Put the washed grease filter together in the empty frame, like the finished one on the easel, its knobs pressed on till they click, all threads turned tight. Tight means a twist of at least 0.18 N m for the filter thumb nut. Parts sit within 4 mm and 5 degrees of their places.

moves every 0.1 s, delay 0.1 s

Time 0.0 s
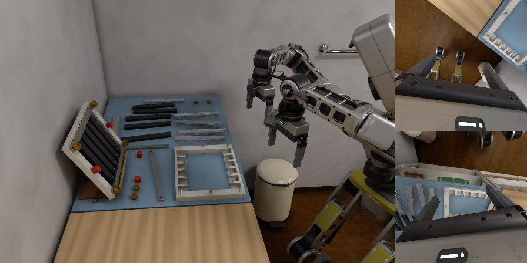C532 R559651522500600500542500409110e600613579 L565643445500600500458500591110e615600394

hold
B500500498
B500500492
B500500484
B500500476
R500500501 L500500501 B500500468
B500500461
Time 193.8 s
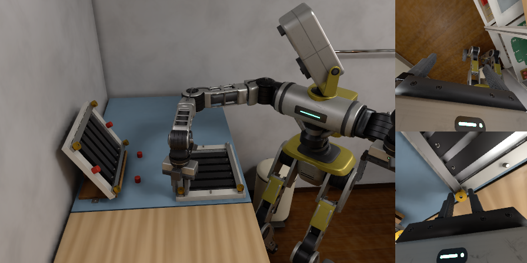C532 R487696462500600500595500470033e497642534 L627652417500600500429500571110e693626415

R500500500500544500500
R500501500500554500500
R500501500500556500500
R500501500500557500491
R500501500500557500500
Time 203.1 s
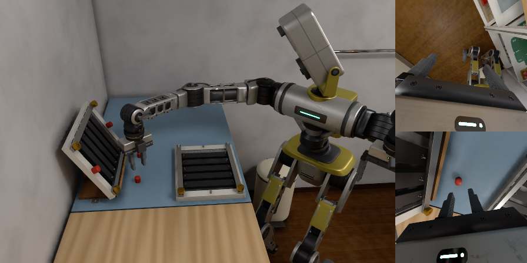C532 R446685485500600499577500564033e496639537 L627652417500600500429500571110e693626415

hold
R500500500
hold
R500505500
R500513500
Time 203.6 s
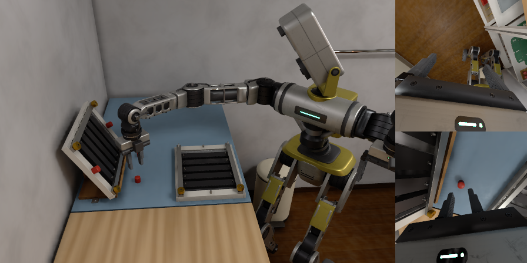C532 R445686486500600500577501564033e496639536 L627652417500600500429500571110e693626415

R500523500
R499532500
R500534500
R500528500
R500517500
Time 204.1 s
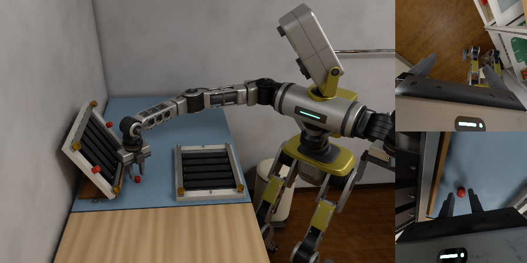C532 R444700486500600500577500564033e496644537 L627652417500600500429500571110e693626415

hold
hold
R500500500500500500467
R500500500
hold
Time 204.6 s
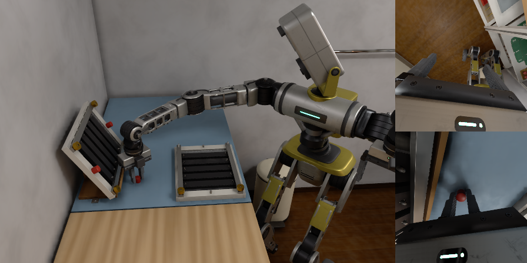C532 R444703486500600500577500564021e496646537 L627652417500600500429500571110e693626415

hold
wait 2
R500490500
R501478499
R509463497500501500500
R520457494
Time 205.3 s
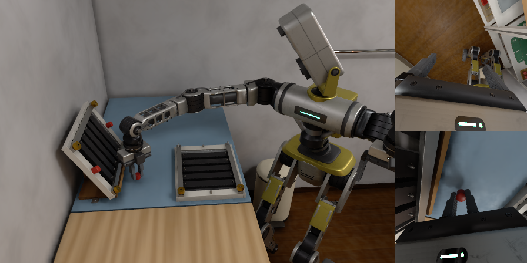C532 R445697486500600500577500564020e496645537 L627652417500600500429500571110e693626415

R537467489500501500500
R551483484501502500500
R559495482501502499500
R561499481500502499500
R561501481500503499500e500500501
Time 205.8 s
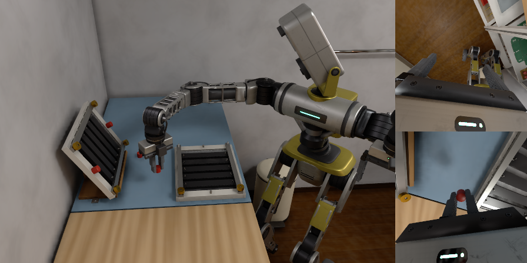C532 R469685478499600500579501562020e495641544 L627652417500600500429500571110e693626415

R561501481
R562501480500502499500
R561503480500502499500
R558507481500502499500
R551512484500502499500
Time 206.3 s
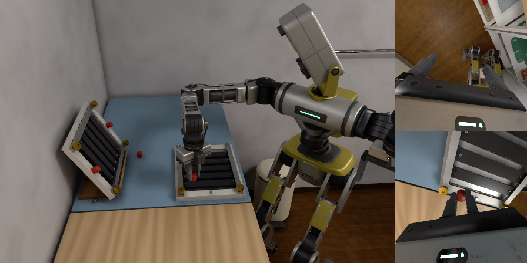C532 R501685468499600500581501558020e495641540 L627652417500600500429500571110e693626415

R534518490
R515520495
R504514499
hold
R500500500
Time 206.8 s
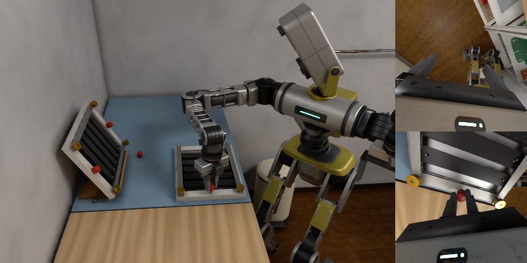C532 R513693464500600500582500557020e497645534 L627652417500600500429500571110e693626415

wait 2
R499502500
R499504500
R500505500
R500505500
R500506500
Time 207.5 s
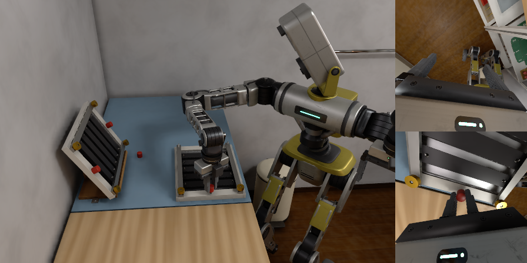C532 R513694464500600500582500557020e497646534 L627652417500600500429500571110e693626415

R500506500
R500506500
R500505500
R500503500
hold
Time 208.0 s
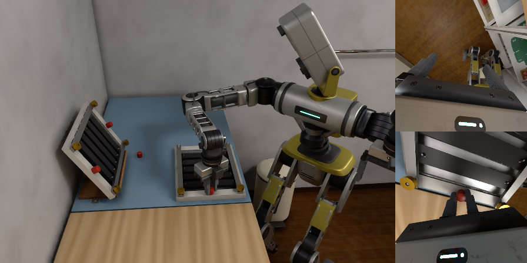C532 R513697464500600500582500557020e497647534 L627652417500600500429500571110e693626415

hold
R500500500
hold
hold
hold
R500500500500500500511
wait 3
R500498500
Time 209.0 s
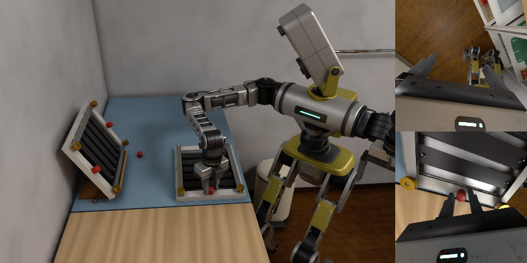C532 R513697464500600500582500557031e497647534 L627652417500600500429500571110e693626415

R500494500
R500489500
R500486500
R500487500
R500492500
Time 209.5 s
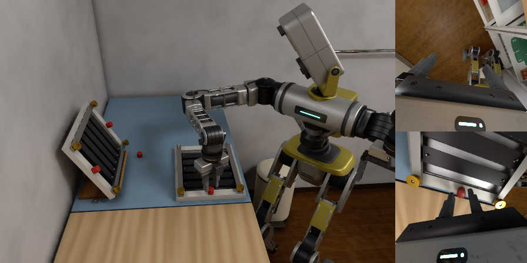C532 R513692464500600500582500557031e497646534 L627652417500600500429500571110e693626415

hold
hold
R500501500500501500469
hold
R500500500500500500500
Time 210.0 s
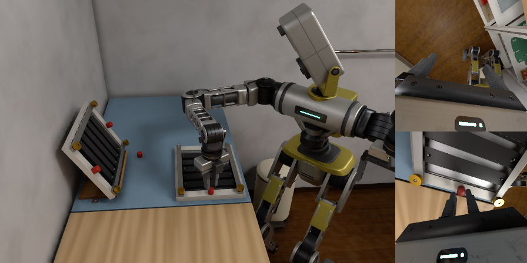C532 R513691464500600500583500556007e497645534 L627652417500600500429500571110e693626415

R500500500
R500501500
R500505500
R500509500
R500510500
R500509500
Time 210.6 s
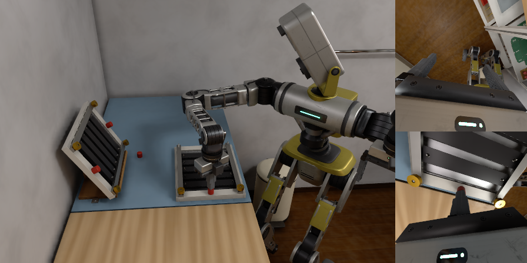C532 R513693464500600500582500557000e497646534 L627652417500600500429500571110e693626415

R499513500
R499516500
hold
hold
R498505501
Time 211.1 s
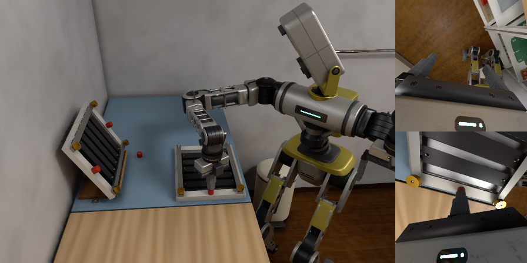C532 R513693464500600499582501557000e497646534 L627652417500600500429500571110e693626415

R495495504
R483483514
R471474525499499500532
R461481533499498500500
R455493538500498500500
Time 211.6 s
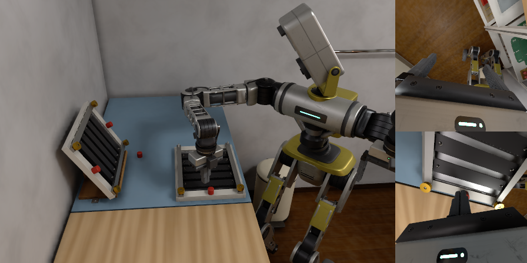C532 R506687470500600500582500557016e495643541 L627652417500600500429500571110e693626415

R452499540
R452500540500498500500
R452500540
R452500540501498500500
R452500540
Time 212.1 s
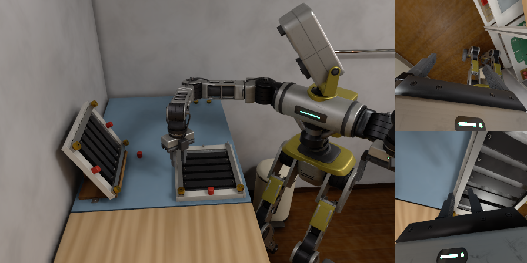C532 R481685491500600499580500560032e496642561 L627652417500600500429500571110e693626415

R452500540500498501500
R452500540
R452500540500498501500e502494511
R454500539
R457499536500498500500
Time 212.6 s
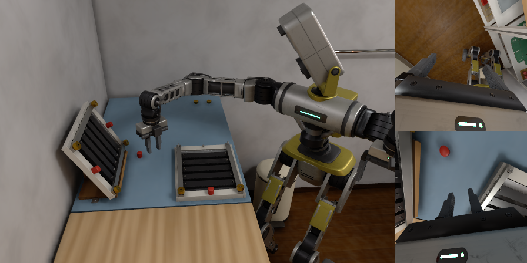C532 R456686513500600500578500562032e498641571 L627652417500600500429500571110e693626415

R467500528
R478500518
R489500508
hold
hold
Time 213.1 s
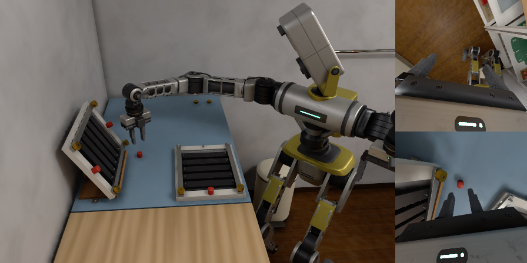C532 R441685526501600499577500563032e497640569 L627652417500600500429500571110e693626415

hold
hold
R499509500
R499519500
R500530499
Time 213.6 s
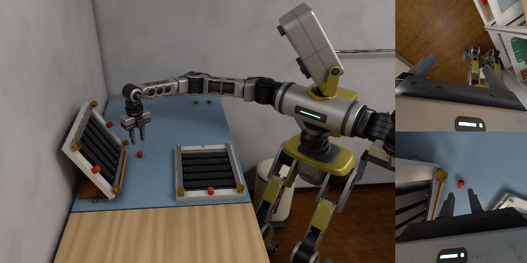C532 R440687526500600500577500563032e497641569 L627652417500600500429500571110e693626415

R500535499
R500531500
R500523500
R500512500
hold
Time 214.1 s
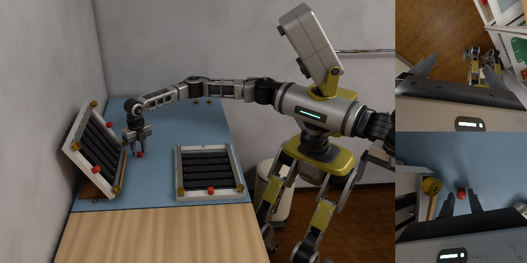C532 R440702526500600500577500563032e498645569 L627652417500600500429500571110e693626415

hold
R500499500500500500468
hold
hold
R500500500
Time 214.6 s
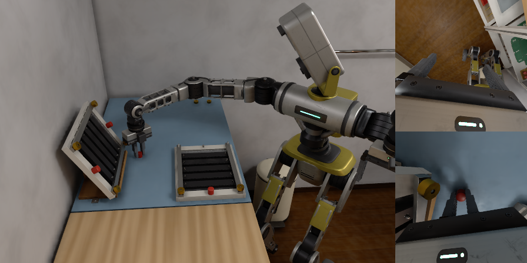C532 R440703526500600500577500563020e498645569 L627652417500600500429500571110e693626415

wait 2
R500491500
R501479500
R507465501
R517458503
R535466505500501500500
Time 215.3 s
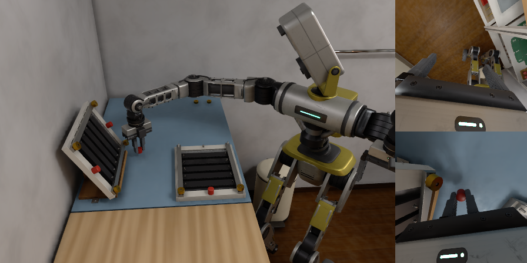C532 R441695526500600500577500563020e498643571 L627652417500600500429500571110e693626415

R551481508501502500500
R559494509501503499500
R561499509
R561501509500502499500
R562501509500502499500
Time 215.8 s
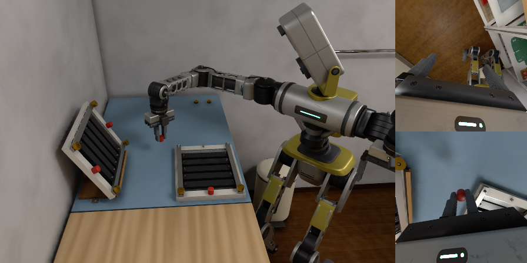C532 R467685529499600501579500561020e506640589 L627652417500600500429500571110e693626415

R562501509499503499500
R561502509
R557507508500502499500e518499521
R550514507500502498500
R533519504
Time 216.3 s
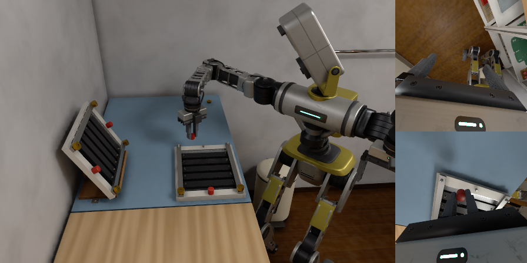C532 R498686534499600500582501558020e517638604 L627652417500600500429500571110e693626415

R516520502500501499500
R505513500
R501505500
hold
hold
